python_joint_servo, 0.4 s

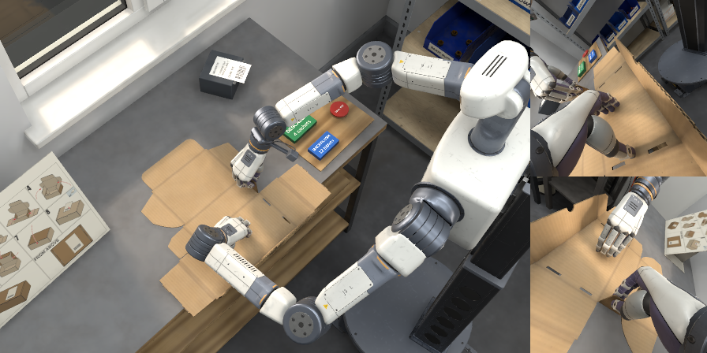R joints 77 -5 -101 57 -86 47 159, 553 168 859, 0 -14 -99, 17 97 -14, 0, tips 15 41 124, 20 53 125, 6 53 125, -13 53 122, -28 50 109. L joints 24 47 -22 79 88 -87 -95, 492 344 817, 11 -2 -99, 15 99 0, 83, tips 15 2 125, 22 -98 125, 4 -94 125, -12 -96 122, -27 -95 107. Torso joints 727. Base. Camera 8 929 2538, 27 -41 -87, -82 -57 1
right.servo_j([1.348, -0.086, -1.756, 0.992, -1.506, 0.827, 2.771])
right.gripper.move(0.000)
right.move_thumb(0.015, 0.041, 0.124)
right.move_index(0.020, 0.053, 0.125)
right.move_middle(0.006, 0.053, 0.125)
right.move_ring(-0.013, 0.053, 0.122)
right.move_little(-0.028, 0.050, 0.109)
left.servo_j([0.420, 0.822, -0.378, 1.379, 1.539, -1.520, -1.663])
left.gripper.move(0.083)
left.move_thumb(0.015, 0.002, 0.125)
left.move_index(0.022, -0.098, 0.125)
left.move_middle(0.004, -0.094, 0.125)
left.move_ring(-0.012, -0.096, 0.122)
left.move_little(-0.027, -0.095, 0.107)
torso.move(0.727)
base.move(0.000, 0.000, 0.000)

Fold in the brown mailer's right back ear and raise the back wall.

right.servo_j([1.346, -0.096, -1.755, 0.976, -1.503, 0.830, 2.771])
right.move_thumb(0.020, 0.079, 0.102)
right.move_index(0.019, 0.032, 0.115)
right.move_middle(0.005, 0.042, 0.119)
right.move_ring(-0.011, 0.045, 0.118)
right.move_little(-0.027, 0.048, 0.108)
left.servo_j([0.416, 0.810, -0.386, 1.353, 1.530, -1.509, -1.682])
left.gripper.move(0.068)
left.move_thumb(0.016, -0.005, 0.126)
left.move_index(0.021, -0.092, 0.126)
left.move_middle(0.004, -0.094, 0.126)
left.move_ring(-0.013, -0.096, 0.122)
left.move_little(-0.028, -0.097, 0.107)
